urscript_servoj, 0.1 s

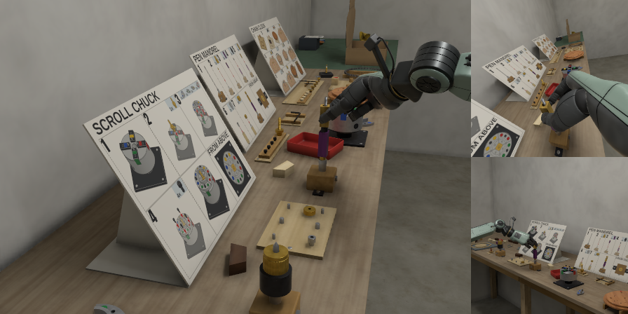R joints 26 0 102 -39 -57 111, 560 -342 174, 73 -25 -63, -34 -94 -3, 4, tips 20 40 148, 22 72 150, 8 54 76, -14 52 67. Torso joints 785. Base. Camera 767 598 468, 0 -92 -38, -100 2 -2
servoj([0.4472, 0.0013, 1.7787, -0.6791, -0.9864, 1.9387])
rq_move(245)
set_thumb([0.020, 0.040, 0.148])
set_index([0.022, 0.072, 0.150])
set_middle([0.008, 0.054, 0.076])
set_ring([-0.014, 0.052, 0.067])
set_torso([0.785])
set_base([0.000, 0.000, 0.0000])

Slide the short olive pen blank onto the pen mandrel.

servoj([0.4535, 0.0014, 1.7734, -0.6741, -0.9782, 1.9360])
rq_move(255)
set_thumb([0.023, 0.055, 0.143])
set_index([0.024, 0.056, 0.145])
set_ring([-0.014, 0.051, 0.068])
set_base([0.000, 0.000, 0.0006])
